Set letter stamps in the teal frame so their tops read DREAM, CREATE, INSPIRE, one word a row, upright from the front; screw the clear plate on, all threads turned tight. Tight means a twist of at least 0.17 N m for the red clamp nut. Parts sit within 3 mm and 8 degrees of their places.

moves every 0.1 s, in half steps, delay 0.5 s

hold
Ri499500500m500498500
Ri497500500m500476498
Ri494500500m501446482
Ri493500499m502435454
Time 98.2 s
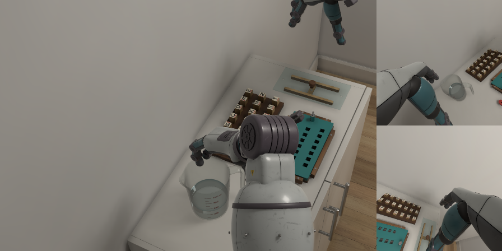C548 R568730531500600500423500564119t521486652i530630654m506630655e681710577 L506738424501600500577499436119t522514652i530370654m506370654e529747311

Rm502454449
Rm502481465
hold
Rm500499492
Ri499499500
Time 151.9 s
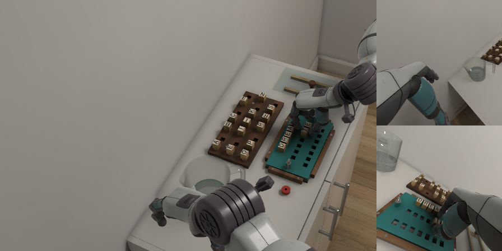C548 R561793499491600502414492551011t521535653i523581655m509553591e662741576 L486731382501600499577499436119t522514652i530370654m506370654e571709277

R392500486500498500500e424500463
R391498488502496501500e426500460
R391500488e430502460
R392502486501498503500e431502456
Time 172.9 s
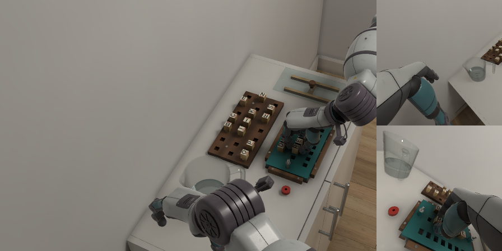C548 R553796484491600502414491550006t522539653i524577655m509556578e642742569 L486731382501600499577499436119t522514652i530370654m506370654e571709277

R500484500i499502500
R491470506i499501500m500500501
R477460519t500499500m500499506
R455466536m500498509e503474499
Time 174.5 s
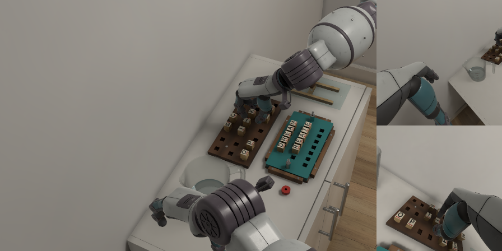C548 R521788509494600503412493548011t521536653i523581655m508554591e639736567 L486731382501600499577499436119t522514652i530370654m506370654e571709277

R501512498
R501506498
hold
hold
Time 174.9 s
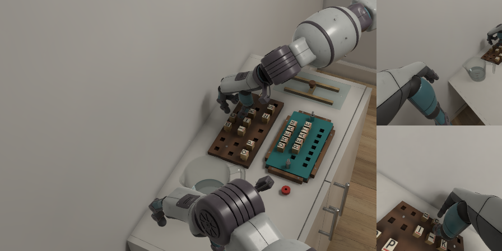C548 R510793517493600503412493546011t521536653i523581655m508554592e636739566 L486731382501600499577499436119t522514652i530370654m506370654e571709277

hold
R500498500t500504500i500497500
Rt500505500i501495500
R500496500t500505500i501495500
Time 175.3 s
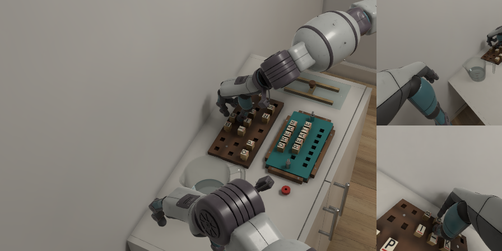C548 R510796517493600503412492546011t521536653i523581655m508554592e636741566 L486731382501600499577499436119t522514652i530370654m506370654e571709277

R500496500t500504500i501495500
R500488500t500501500i500499500
R502478501t500504498i500496498m500500499
R504458498t501508497i501493497m500500496e500472500
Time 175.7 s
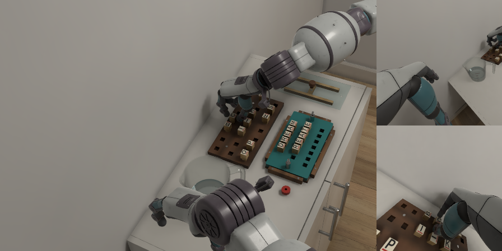C548 R510796517492600503412492546008t521538653i523579655m508554592e637741566 L486731382501600499577499436119t522514652i530370654m506370654e571709277

R511444490t501509497i501492497e502464501
R530448469500502500500m500500496e505470503
R554466449m500500496e510480506
R569484436m500500496e512488507
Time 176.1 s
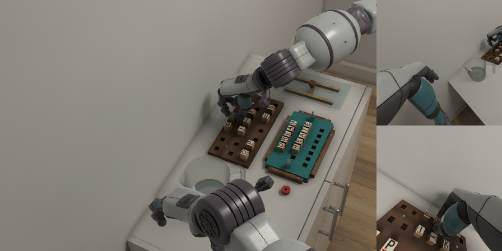C548 R510794517492600503412492546005t521540654i524576655m508554592e637741566 L486731382501600499577499436119t522514652i530370654m506370654e571709277

R574494432499502497500m500500496e509492505
R576500429499502497500e503496502
R577500427m500500496e500498500
R577502427499502497500e493496496
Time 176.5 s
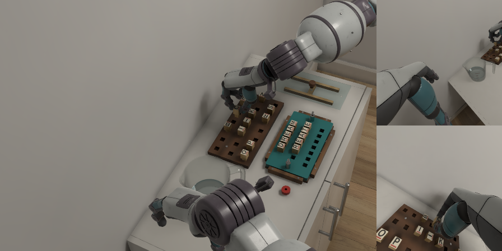C548 R515784513492600503412492547003t521541653i524575654m508555588e637735566 L486731382501600499577499436119t522514652i530370654m506370654e571709277

R575502431m500500497e488496493
R570504435m500501498e485498491
R560510443499502497500e484502492
R543522460e485510491
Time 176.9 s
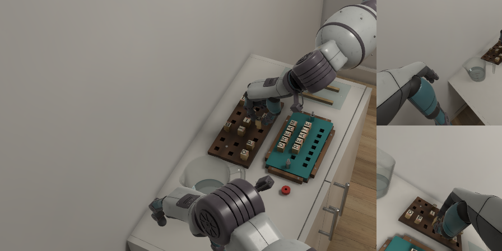C548 R530782498492600503413492548003t521541653i524575654m508555583e639733567 L486731382501600499577499436119t522514652i530370654m506370654e571710277

R524536475e490518497
R509534489
R502526497
R500514500500500500500
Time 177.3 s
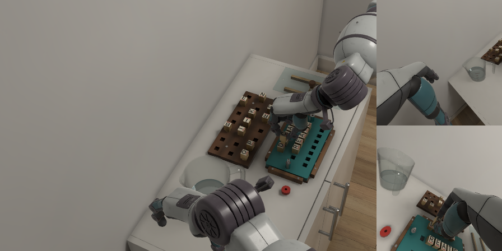C548 R546782484492600503413492549003t521541653i524575654m508555579e638733567 L486731382501600499577499436119t522514652i530370654m506370654e571709277

R500508500
hold
hold
hold
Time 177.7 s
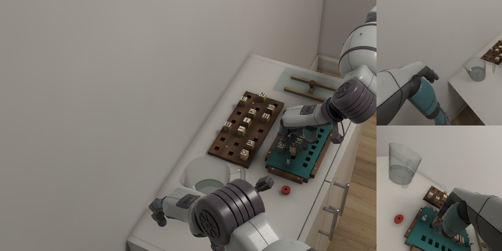C548 R550789479493600503413493549003t521541653i524575654m508556579e636735565 L486731382501600499577499436119t522514652i530370654m506370654e571709277

R500502500
R503504499499502502500
R503506499498504503500
R500506500
R500506500
R500508500
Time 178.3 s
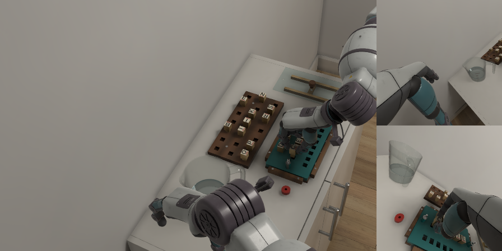C548 R550790479493600503413493549003t521541653i524575654m508556579e635737565 L486731382501600499577499436119t522514652i530370654m506370654e571709277

R500510500
R500510500
R500510500
R500510500
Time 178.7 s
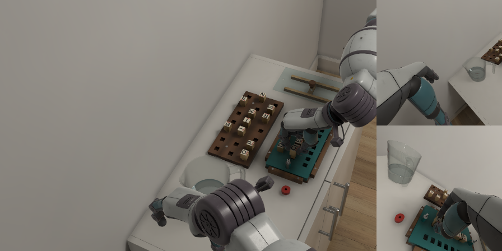C548 R551791479492600502414492551003t521541653i524575654m508556579e636738565 L486731382501600499577499436119t522514652i530370654m506370654e571709277

R500510500
R500510500
R498508499
hold
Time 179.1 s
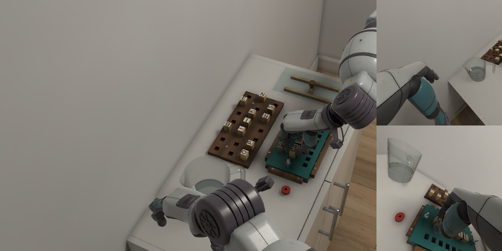C548 R551793479492600502414492551003t521541653i524575654m508556579e636740565 L486731382501600499577499436119t522514652i530370654m506370654e571709277

R500500500
hold
hold
Rt501504499i501496499
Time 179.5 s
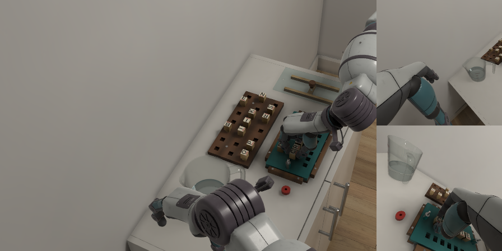C548 R551795479492600502414492551003t521541653i524575654m508556579e636741565 L486731382501600499577499436119t522514652i530370654m506370654e571709277

Rt499500500i500499500
Rt500499500i500501500
hold
Rt501499500i500501500
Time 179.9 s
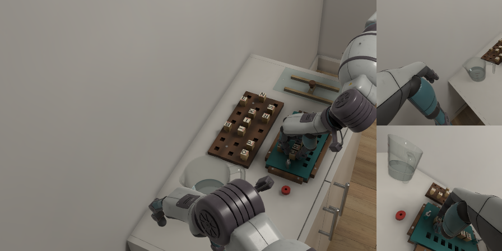C548 R551796479492600502414492551003t521541653i524575654m508556579e636742565 L486731382501600499577499436119t522514652i530370654m506370654e571709277

Ri500501500
Rt500499500i499502500
Ri500501500
R500494500i500501500
R500484500e498482499
